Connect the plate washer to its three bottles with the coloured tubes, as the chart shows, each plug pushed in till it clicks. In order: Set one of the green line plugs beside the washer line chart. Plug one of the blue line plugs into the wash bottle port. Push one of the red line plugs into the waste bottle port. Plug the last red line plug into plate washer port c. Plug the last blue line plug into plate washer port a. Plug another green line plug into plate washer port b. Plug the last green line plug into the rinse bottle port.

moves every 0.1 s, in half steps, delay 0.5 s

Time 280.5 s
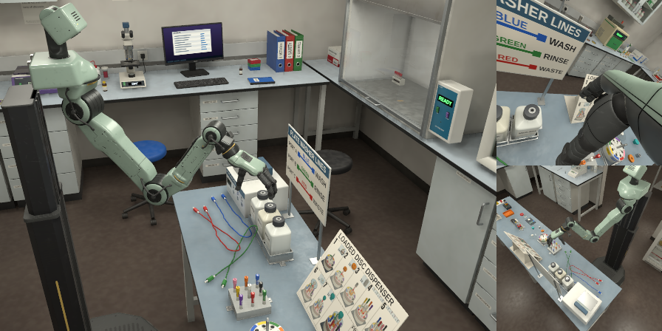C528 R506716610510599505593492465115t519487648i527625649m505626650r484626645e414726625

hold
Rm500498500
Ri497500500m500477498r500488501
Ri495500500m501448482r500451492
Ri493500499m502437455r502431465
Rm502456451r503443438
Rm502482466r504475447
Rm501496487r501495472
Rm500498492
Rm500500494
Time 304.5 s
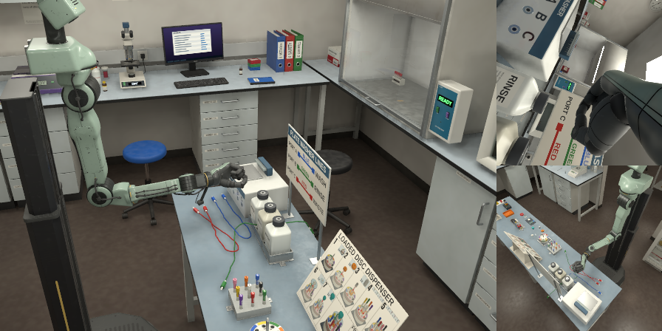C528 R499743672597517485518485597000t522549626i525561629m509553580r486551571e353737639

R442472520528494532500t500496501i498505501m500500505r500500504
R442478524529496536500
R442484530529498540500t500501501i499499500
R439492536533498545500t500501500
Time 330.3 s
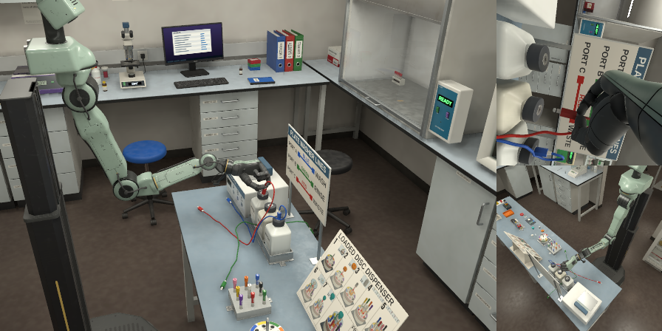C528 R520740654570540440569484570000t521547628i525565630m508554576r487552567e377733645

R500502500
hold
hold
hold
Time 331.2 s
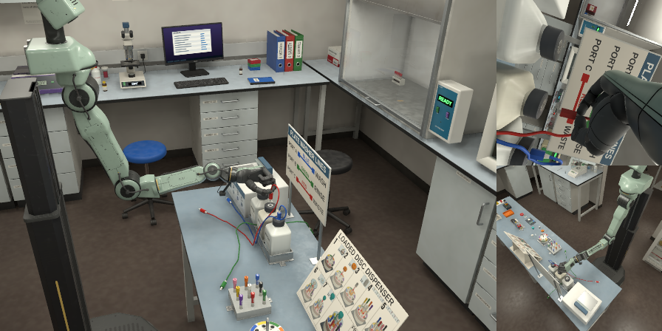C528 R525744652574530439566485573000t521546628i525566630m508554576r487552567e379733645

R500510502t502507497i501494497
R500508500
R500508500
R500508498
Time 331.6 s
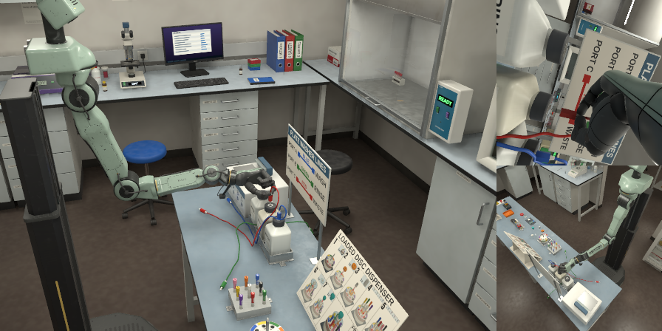C528 R524747652575529440566482573000t521546628i525566630m508554576r487552567e378733645

R500508498t503508496i502492496
Rt503510495i502491495
Rt503511494i502489494
Rt503512493i502488493
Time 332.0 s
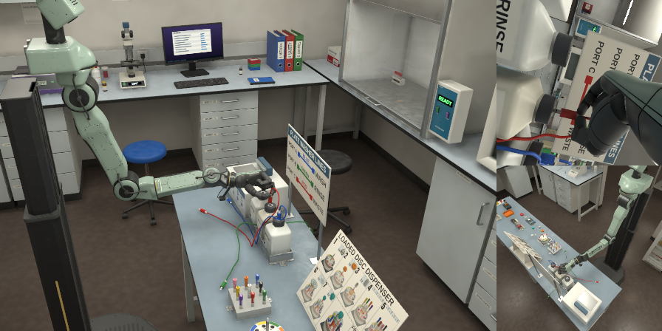C528 R524749653575528440566481573000t521546628i525566631m508554576r487552567e378733645

Rt503514493i502487493
R498506500t504514492i502486492
R498504498
R498498498
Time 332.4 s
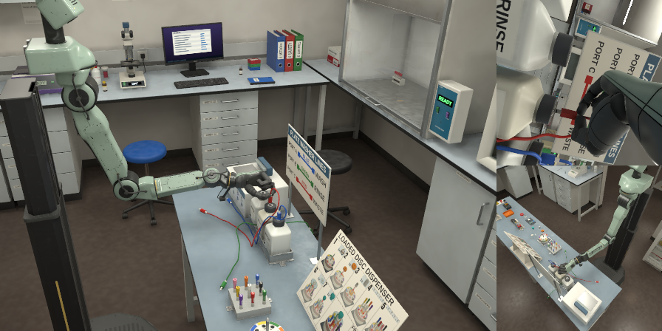C528 R524749652575528440566481573000t521547628i525566631m508554576r487552567e378733645

R500490500
R500486500t503510495i501490495
Rt503506497i501493497
Rt503506497
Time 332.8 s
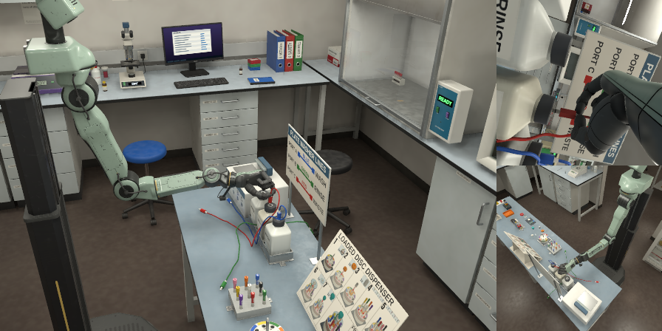C528 R524748653575528440566480573000t521547628i527565631m508554576r487552567e378733645

R500500500
hold
hold
R498500500500500496500
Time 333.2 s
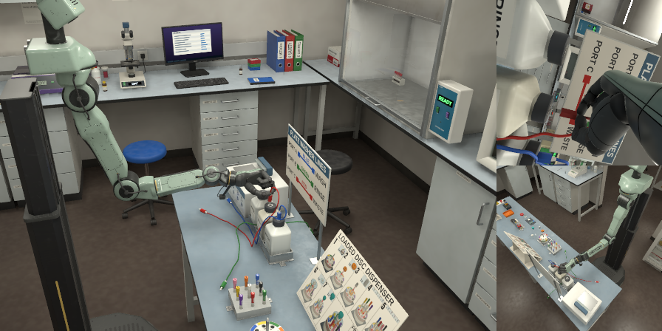C528 R524747652575529440566481573000t520547628i525565631m508554576r487552567e378733645

R496502500501500492500
R496508502
R500510502
R502510500
R500508500
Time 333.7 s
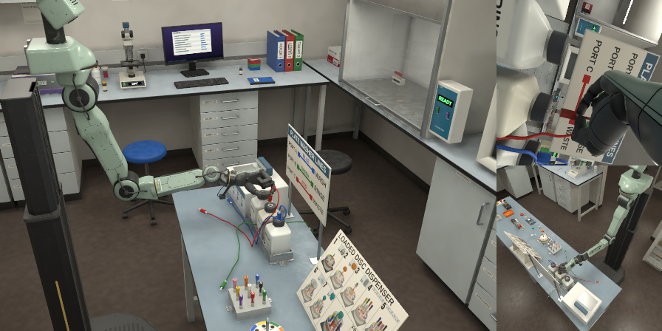C528 R524747652575529440566481573000t521546629i526565631m508554576r487552567e378733645

R500506498
R498508500t503509496i501492495
R500508500t503510495i501490494
R500508498t503511494i501489493
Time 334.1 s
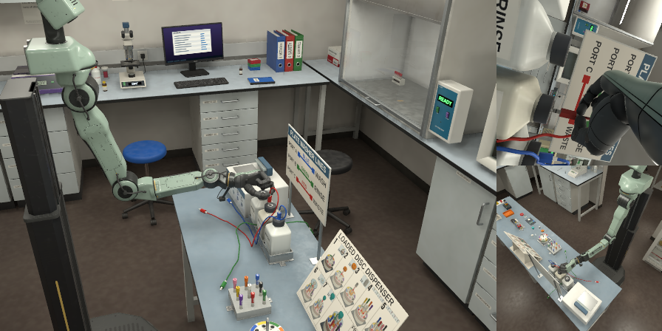C528 R524748653576526440565479573000t521546629i526565631m508554576r487552567e377734645

Rt504513494i503488493
Rt504514493i503487492
R500506500t504515492i502486491
R498504498
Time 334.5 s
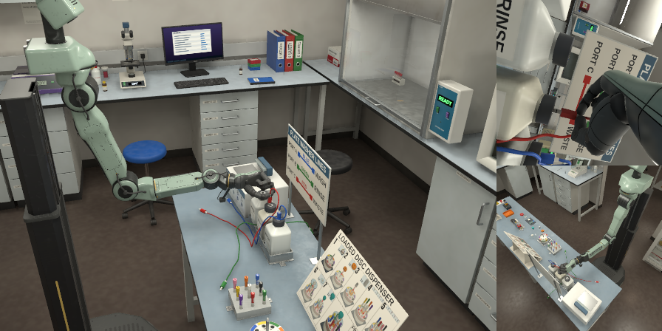C528 R524749653576526440565478573000t521546628i525566631m508554576r487552567e377733645

R500494500
R500488500
R500486500t504510495i502490495
Rt503506497i501493497
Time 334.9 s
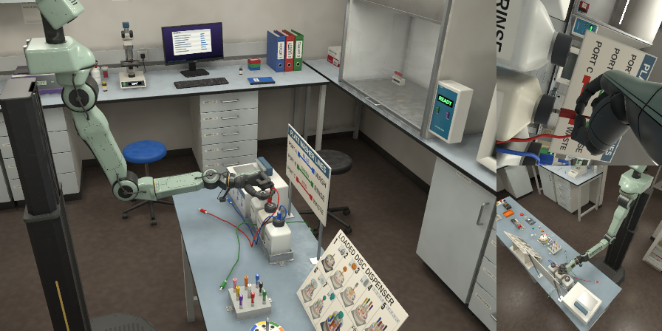C528 R524748653576526440565478573000t522547629i529565631m508554576r487552567e377733645

R500496500
R500498500t503505498i501494497
Rm500500501r500499501
hold
